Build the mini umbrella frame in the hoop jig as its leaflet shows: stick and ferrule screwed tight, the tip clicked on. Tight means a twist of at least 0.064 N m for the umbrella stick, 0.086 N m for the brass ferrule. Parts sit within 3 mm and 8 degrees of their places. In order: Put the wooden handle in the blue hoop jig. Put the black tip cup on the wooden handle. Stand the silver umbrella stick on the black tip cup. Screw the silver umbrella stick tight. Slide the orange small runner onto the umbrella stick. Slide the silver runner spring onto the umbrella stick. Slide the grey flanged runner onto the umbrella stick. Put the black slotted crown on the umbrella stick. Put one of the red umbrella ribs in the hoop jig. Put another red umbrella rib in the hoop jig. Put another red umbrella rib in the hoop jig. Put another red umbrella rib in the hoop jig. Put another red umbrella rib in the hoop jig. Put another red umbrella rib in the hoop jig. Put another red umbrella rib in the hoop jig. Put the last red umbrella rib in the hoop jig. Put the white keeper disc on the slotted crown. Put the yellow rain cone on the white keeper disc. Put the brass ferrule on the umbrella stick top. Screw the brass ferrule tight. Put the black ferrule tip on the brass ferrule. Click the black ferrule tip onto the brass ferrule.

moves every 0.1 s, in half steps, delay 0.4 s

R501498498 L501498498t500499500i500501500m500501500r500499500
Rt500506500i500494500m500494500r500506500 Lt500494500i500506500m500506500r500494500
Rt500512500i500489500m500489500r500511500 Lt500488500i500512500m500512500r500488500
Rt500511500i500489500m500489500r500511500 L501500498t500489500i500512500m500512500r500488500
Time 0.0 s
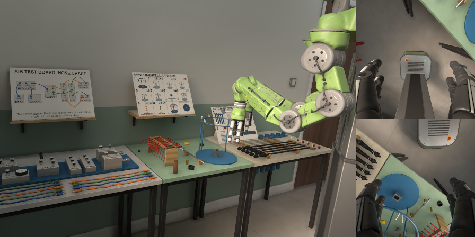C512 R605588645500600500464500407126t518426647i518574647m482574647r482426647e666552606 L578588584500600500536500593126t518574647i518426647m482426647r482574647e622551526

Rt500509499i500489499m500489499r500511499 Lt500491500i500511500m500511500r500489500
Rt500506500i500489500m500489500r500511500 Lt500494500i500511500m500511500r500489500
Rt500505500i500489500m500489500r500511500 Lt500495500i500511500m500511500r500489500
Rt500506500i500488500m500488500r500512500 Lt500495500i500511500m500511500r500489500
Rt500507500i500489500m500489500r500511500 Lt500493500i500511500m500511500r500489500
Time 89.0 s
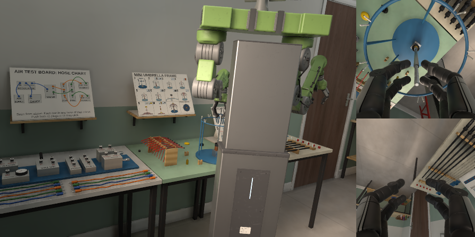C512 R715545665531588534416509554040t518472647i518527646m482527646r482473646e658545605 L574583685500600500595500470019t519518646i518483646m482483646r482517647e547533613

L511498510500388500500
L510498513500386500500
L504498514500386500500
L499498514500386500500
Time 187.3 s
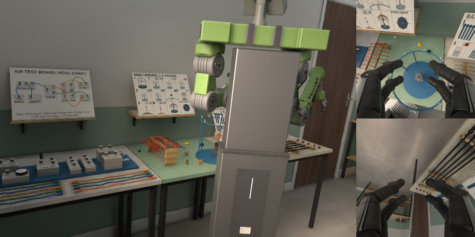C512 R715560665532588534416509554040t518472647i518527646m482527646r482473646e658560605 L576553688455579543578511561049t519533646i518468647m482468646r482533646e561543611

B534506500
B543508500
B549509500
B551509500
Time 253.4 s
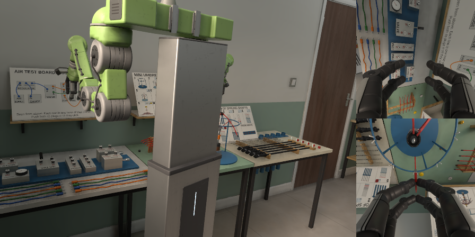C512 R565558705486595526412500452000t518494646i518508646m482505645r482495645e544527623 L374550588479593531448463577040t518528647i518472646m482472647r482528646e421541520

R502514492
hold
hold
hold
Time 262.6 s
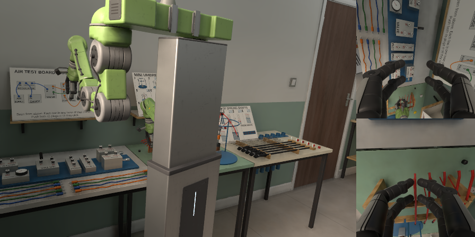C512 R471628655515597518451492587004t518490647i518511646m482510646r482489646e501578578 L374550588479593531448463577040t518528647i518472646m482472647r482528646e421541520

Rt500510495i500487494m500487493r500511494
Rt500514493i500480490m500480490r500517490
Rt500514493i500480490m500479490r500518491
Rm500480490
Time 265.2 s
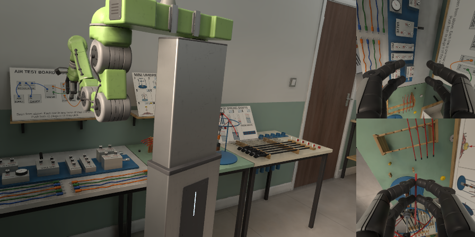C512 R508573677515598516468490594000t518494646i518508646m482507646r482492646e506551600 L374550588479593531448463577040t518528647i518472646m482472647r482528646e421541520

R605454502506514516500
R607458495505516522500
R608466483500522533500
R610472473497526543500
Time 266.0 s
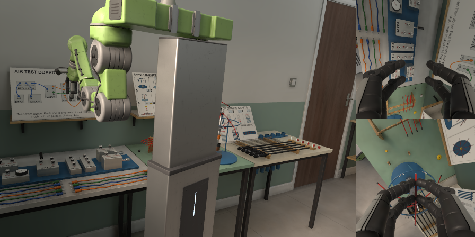C512 R550554680493598519494481598000t518494646i518508646m482507646r482492646e529533606 L374550588479593531448463577040t518528647i518472646m482472647r482528646e421541520

R596500519489516512500
R588506527487512503500
R572516527488510499500
R552530522490508497500
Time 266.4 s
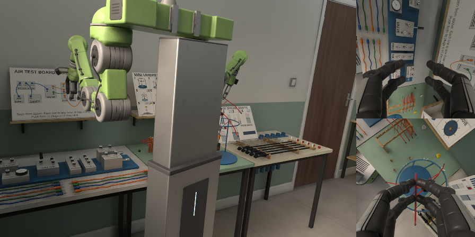C512 R573550676468593517518488598000t518494646i518508646m482507646r482492646e547520606 L374550588479593531448462577040t518528647i518472646m482472647r482528646e421541520

R525550515
R500566508
R482578506501500496500
R478578505
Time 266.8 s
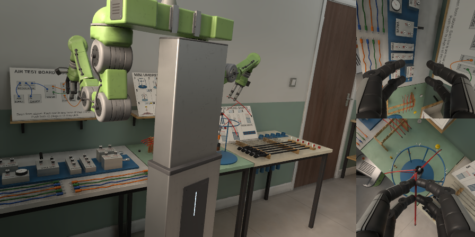C512 R590553681464593511527499596000t518494646i518508646m482507646r482492646e562511616 L374550589479593531448463577040t518528647i518472646m482472647r482528646e421541520

R483564504
R487544501
R492522498
R495510495
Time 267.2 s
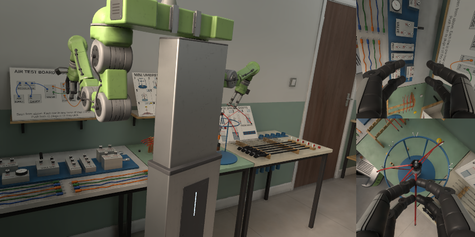C512 R590567683466593509528501596000t518494646i518508646m482507646r482492646e564519618 L374550588479593531448463577040t518528647i518472646m482472647r482528646e421541520

R499500496
hold
hold
R497498497
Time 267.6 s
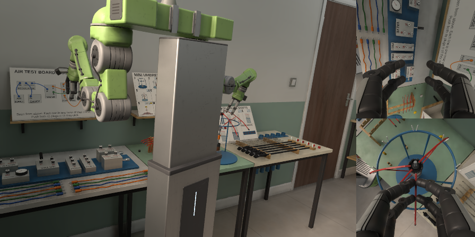C512 R588575684466594510528500596000t518494646i518508646m482507646r482492646e562527618 L374550589479593531448463577040t518528647i518472646m482472647r482528646e421541520

R494500500502496501500i500480490m500482491r500518491
R492504500502494499500
R492506500502494499500
R494506498
R497506497
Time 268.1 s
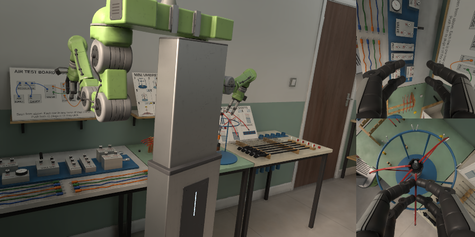C512 R588575684466594510528500596000t518494646i518508646m482507646r482492646e561527618 L374550588479593531448463577040t518528647i518472646m482472647r482528646e421541520

hold
hold
hold
hold
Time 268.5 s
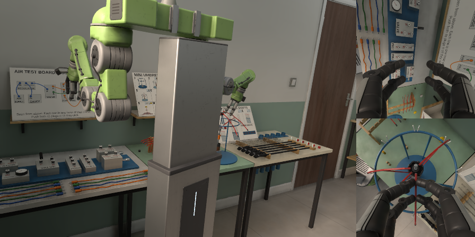C512 R587577685466594510524499597000t518494646i518508646m482507646r482492646e561528618 L374550588479593531448463577040t518528647i518472646m482472647r482528646e421541520

hold
R500496494
hold
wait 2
R495500497
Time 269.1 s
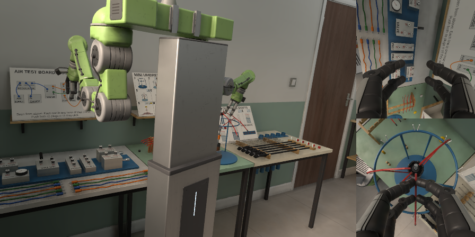C512 R586578685466594510524499597000t518494646i518508646m482507646r482492646e560529618 L374550588479593531448463577040t518528647i518472646m482472647r482528646e421541520

R492502498
R494504498
R497504497
R499506496
R501504496
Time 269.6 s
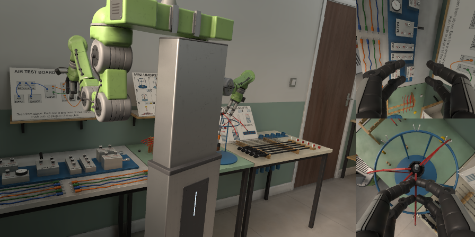C512 R586578685466594510524499597000t518494646i518508646m482507646r482492646e560529618 L374550588479593531448463577040t518528647i518472646m482472647r482528646e421541520

R503502497
hold
hold
hold
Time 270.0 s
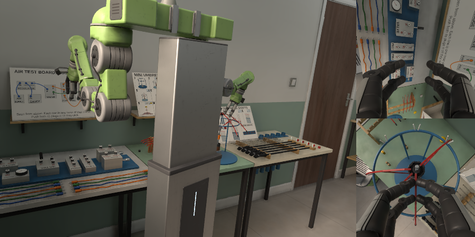C512 R585579685466594510524499597000t518494646i518508646m482507646r482493646e560530618 L374550588479593531448463577040t518528647i518472646m482472647r482528646e421541520

Rt500507497i500490495m500490496r500509496
Rt500499500i500499500m500499500r500501500
Ri500501500m500501500r500499500
Rt500499500i500501500m500501500r500499500
Rt500499499i500502499m500502499r500498499
Rt500498499i500502499m500502499r500498499
Rt500497500i500503500m500503500r500498500
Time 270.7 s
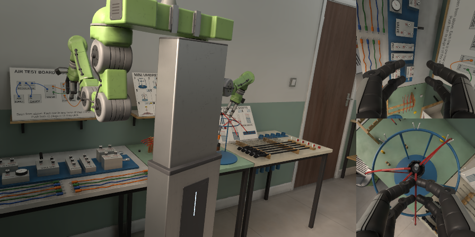C512 R586580685466594510524499597000t518493647i518509646m482508647r482492646e560530618 L374550588479593531448463577040t518528647i518472646m482472647r482528646e421541520

Rt500497500i500502500m500502500
Ri500500501
Rt500499500
R499494496
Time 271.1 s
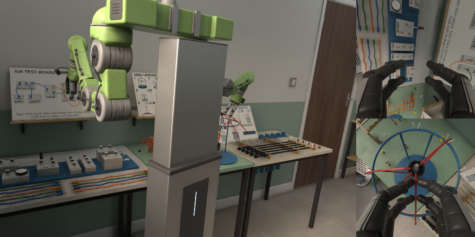C512 R586580685466594510524499597004t518491646i518511646m482510646r482490646e560530618 L374550588479593531448463577040t518528647i518472646m482472647r482528646e421541520

R501486496
R503474490500498500500
R505460483
R493460463501494496500t500498500i500502500m500503500r500498500
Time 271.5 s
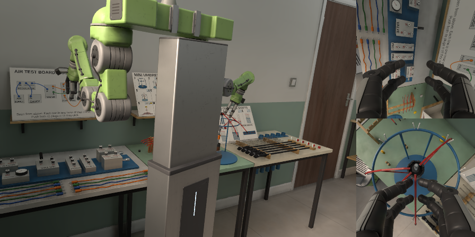C512 R586580685466594510524499597008t518488646i518512646m482512646r482488646e560530618 L374550588479593531448463577040t518528647i518472646m482472647r482528646e421541520

R474472440504488493500
R459486421504484491500i500502500
R449496410503482490500
R442504413501482490500
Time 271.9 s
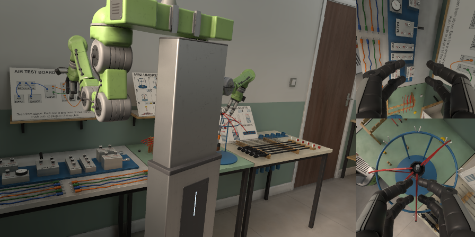C512 R587575684466594510523498597008t518488646i518512647m482512646r482488646e560528618 L374550589479593531448463577040t518528647i518472646m482472647r482528646e421541520

R430516428501480490500
R418526450500480492500
R406540473500480492500
R397546492500480492500
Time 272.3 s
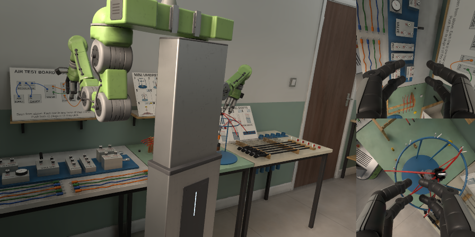C512 R580571670472596511514493599012t518486646i518514647m482514646r482487646e551534605 L374550588479593531448463577040t518528647i518472646m482472647r482528646e421541520

R393550499500482492500
R393548499500482492500
R393548497501482490500
R393548499503482490500
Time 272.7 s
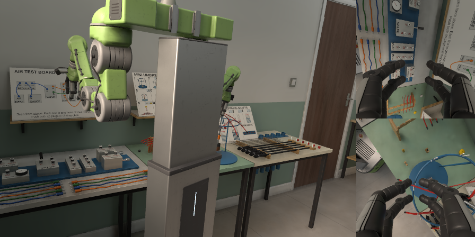C512 R563576659479597509500490600012t518486646i518514647m482515646r482486646e536541592 L374550588479593531448463577040t518528647i518472646m482472647r482528646e421541520

R394548501502482492500
R396548504502484492500
R395546506503484490500
R395546506504482491500
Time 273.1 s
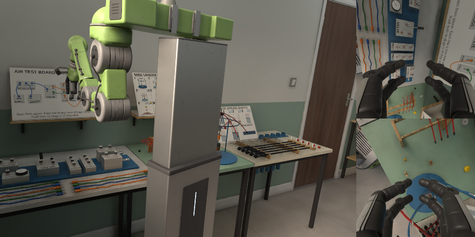C512 R541587659486599508486490599012t518486646i518514647m482515646r482486646e524553587 L374550589479593531448463577040t518528647i518472646m482472647r482528646e421541520

R395546506504482491500
R395546506504484491500
R395546506504484491500
R395546506504484491500
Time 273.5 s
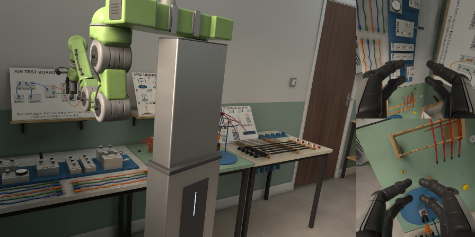C512 R521596660491599507475491596012t518486646i518514647m482515646r482486646e516562584 L374550588479593531448463577040t518528647i518472646m482472647r482528646e421541520

R397546506504486493500
R406542504503488495500
R429530502505490497500
R454518501505492497500
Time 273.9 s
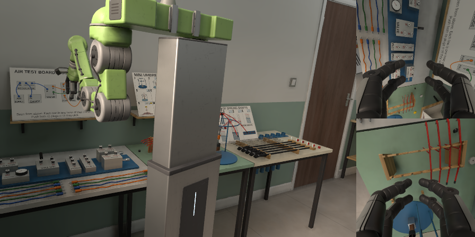C512 R496608662499600509461491592012t518486646i518514647m482515646r482486646e509568584 L374550588479593531448463577040t518528647i518472646m482472647r482528646e421541520

R481508501
R496500499
R502498499499500502500
hold
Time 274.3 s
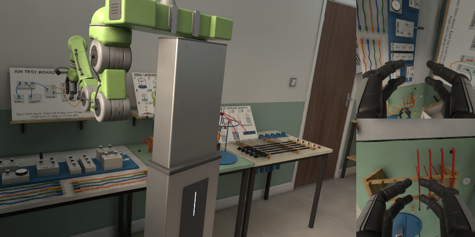C512 R477617664504599511452492587012t518486646i518514647m482515646r482486646e502570586 L374550588479593531448463577040t518528647i518472646m482472647r482528646e421541520

hold
hold
hold
hold
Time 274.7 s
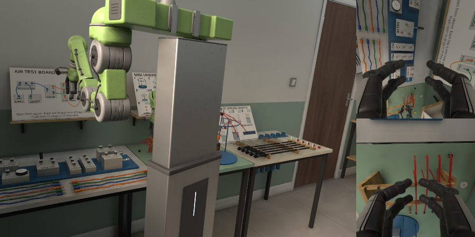C512 R475618664504599512451491587012t518486646i518514647m482515646r482486646e501570586 L374550588479593531448463577040t518528647i518472646m482472647r482528646e421541520

R502498501
hold
R501500498
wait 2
R502504499
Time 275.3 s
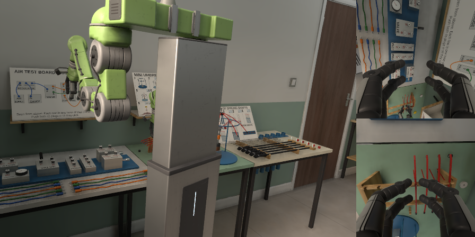C512 R475618664504599512451491587012t518486646i518514647m482515646r482486646e501570586 L374550588479593531448463577040t518528647i518472646m482472647r482528646e421541520

R504516501
R503528503
R503534503
R504532501
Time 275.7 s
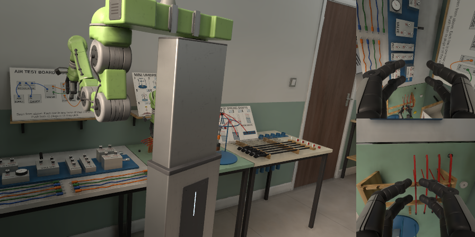C512 R475618664504599512451491587012t518486646i518514647m482515646r482486646e501570586 L374550588479593531448463577040t518528647i518472646m482472647r482528646e421541520

R504522501
R502508501
R501502498
hold
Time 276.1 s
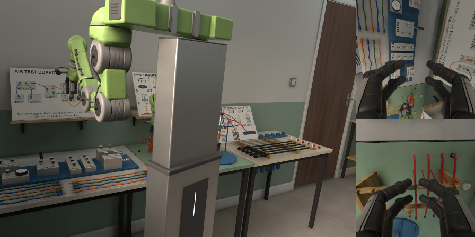C512 R475623665504599512451492587012t518486646i518514647m482515646r482486646e501571586 L374550588479593531448463577040t518528647i518472646m482472647r482528646e421541520

Ri500499500
Rt500504500i500495500m500496500r500504500
hold
Rt500504501i500495500
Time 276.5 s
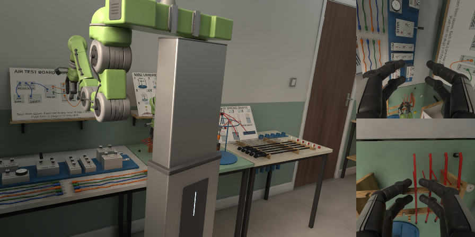C512 R476627665504599512451492587012t518486646i518514647m482515646r482486646e501572586 L374550588479593531448463577040t518528647i518472646m482472647r482528646e421541520

Rt500504500i500495499m500496500r500504500
Rt500505500i500495500m500496501r500504501
Rt500501500i500499500
Rt500502500i500498500m500499500r500501500
Rt500507497i500490495m500492496r500508496
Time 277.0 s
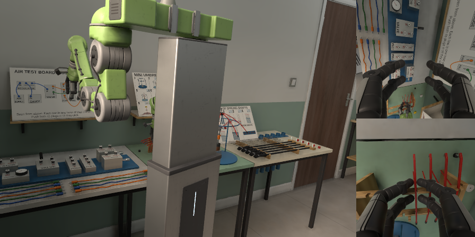C512 R476627665504599512451491587004t518490647i518510647m482511646r482490646e502572586 L374550588479593531448463577040t518528647i518472646m482472647r482528646e421541520

Rt500512494i500483491m500485492r500515492
Rt500515492i500479488m500481489r500520489
Rm500482491r500519490
Ri500480490
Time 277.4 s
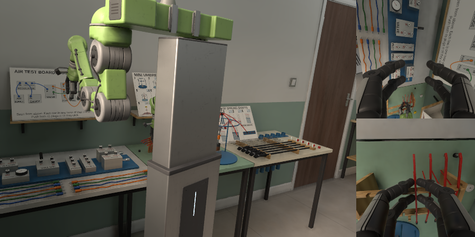C512 R476627665504599512451491587002t518491647i518509648m482509647r482492648e501572586 L374550588479593531448463577040t518528647i518472646m482472647r482528646e421541520

Rt500513493
hold
hold
R502492499
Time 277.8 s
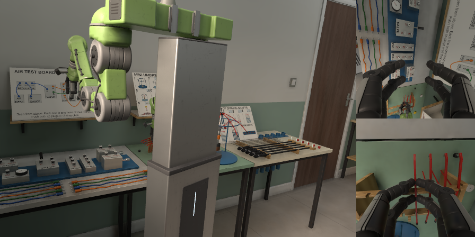C512 R476627665504599512451491587000t518493646i518507646m482508646r482493646e501572586 L374550588479593531448463577040t518528647i518472646m482472647r482528646e421541520

R504484501501502498500
R507462504499502498500
R513442505497500497500
R518418509493500496500
R522406510491500496500
R529402516489494495500
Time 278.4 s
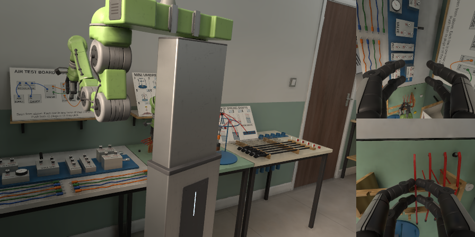C512 R476625666504599512451491587000t518493646i518507646m482508646r482493646e501572586 L374550588479593531448463577040t518528647i518472646m482472647r482528646e421541520

R541408517487484495500
R557416521485468494500
R570426524483454495500
R580432527480446497500
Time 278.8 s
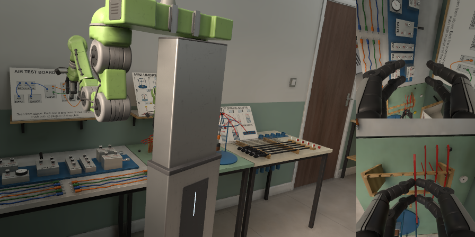C512 R479610668506599508451496587000t518493646i518507646m482508646r482493646e501566592 L374550588479593531448463577040t518528647i518472646m482472647r482528646e421541520

R581436529480442497500
R581440529480442497500
R581442529482442497500
R579444531482442497500
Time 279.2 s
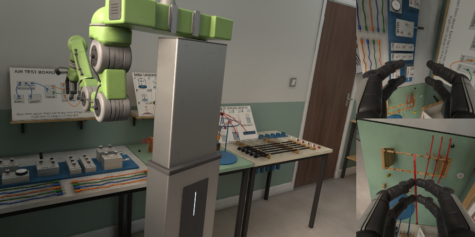C512 R491593672509600500434506575000t518493646i518507646m482508646r482493646e503552600 L374550588479593531448463577040t518528647i518472646m482472647r482528646e421541520

R577448530482440497500
R575450530483440495500
R572452527483442495500e518450542
R566454525482442497500e516464541
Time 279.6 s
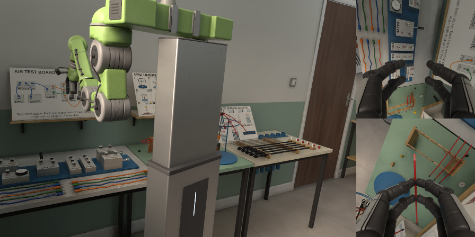C512 R508580679512599490409515540000t518493646i518507646m482508646r482493646e508535610 L374550588479593531448463577040t518528647i518472646m482472647r482528646e421541520

R559460521482442497500e515474537
R551464519484442498500e511478530
R542470515482442497500e506488524
R536474511483442495500e503496521
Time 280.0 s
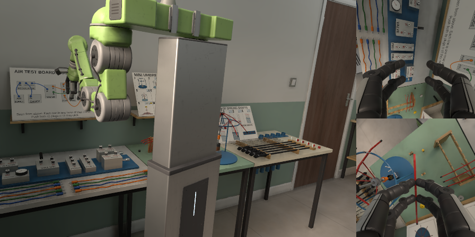C512 R524570686520597483402519496000t518493646i518507646m482508646r482493646e512520619 L374550588479593531448463577040t518528647i518472646m482472647r482528646e421541520

R532478510483442495500e500500515 Le499498504
R532478510483442495500e501500513 Le499496502
R532478510483442495500e500496508
R530480510482442497500
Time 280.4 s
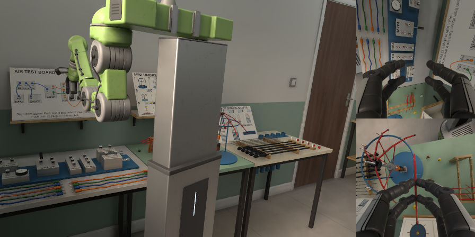C512 R536562690528594480413516454000t518493646i518507646m482508646r482493646e515515626 L374550588479593531448463577040t518528647i518472646m482472647r482528646e421541520

R531482508482444497500
R528502505486456496500
R525524500490468497500
R522550495
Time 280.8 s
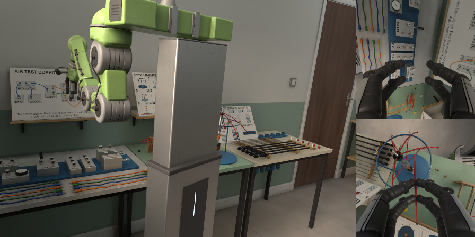C512 R543558693539590482440510420000t518493646i518507646m482508646r482493646e516514628 L374550588479593531448463577040t518528647i518472646m482472647r482528646e421541520

R520566493500494500500
R521574491
R519570490
R514554493
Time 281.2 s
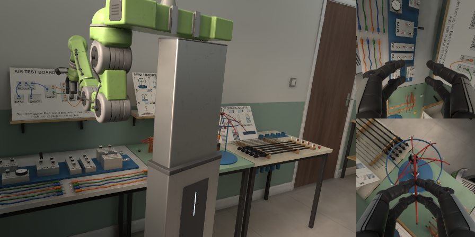C512 R549559695545588486470501405000t518493646i518507646m482508646r482493646e517515628 L374550588479593531448463577040t518528647i518472646m482472647r482528646e421541520

R510536494
R503516495
Re501512504
hold
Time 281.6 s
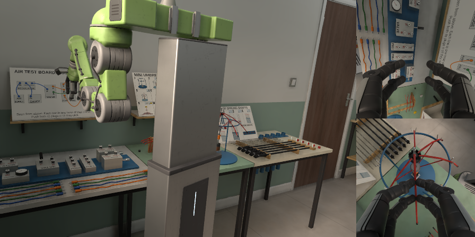C512 R554574695546588487472500404000t518493646i518507646m482508646r482493646e519526626 L374550588479593531448463577040t518528647i518472646m482472647r482528646e421541520

hold
hold
hold
R501496496
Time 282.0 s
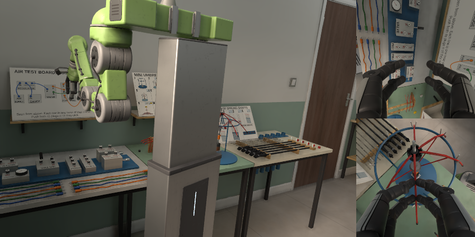C512 R555579694546588487472500404000t518493646i518507646m482508646r482493646e519530625 L374550588479593531448463577040t518528647i518472646m482472647r482528646e421541520

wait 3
R502500494
R504504493
R505508495
R505510495
R503508495
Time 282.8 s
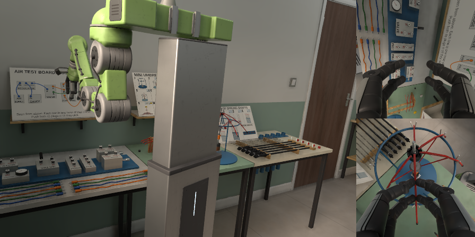C512 R555579694546588487472500404000t518493646i518507646m482508646r482493646e519530625 L374550588479593531448463577040t518528647i518472646m482472647r482528646e421541520

R499506496
hold
hold
R501498496
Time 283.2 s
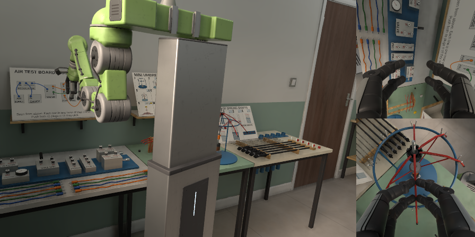C512 R556581694546588487472500404000t518493646i518507646m482508646r482493646e520532625 L374550588479593531448463577040t518528647i518472646m482472647r482528646e421541520

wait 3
R501500496
R503500495
R505502495
R505502495
R501504496
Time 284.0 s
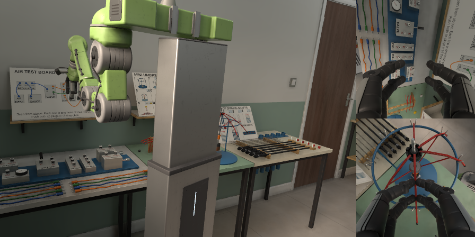C512 R556581694546588487472500404000t518493646i518507646m482508646r482493646e520532625 L374550588479593531448463577040t518528647i518472646m482472647r482528646e421541520

R499504498
R496504499
R496502499
hold
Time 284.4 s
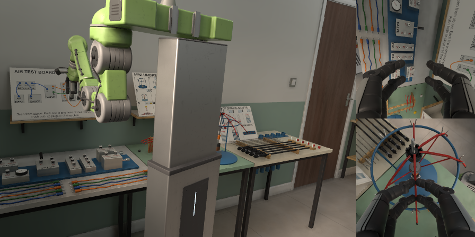C512 R557582693546588487472500404000t518493646i518507646m482508646r482493646e520533625 L374550588479593531448463577040t518528647i518472646m482472647r482528646e421541520

hold
hold
hold
Rt500506497i500489495m500491496r500510495
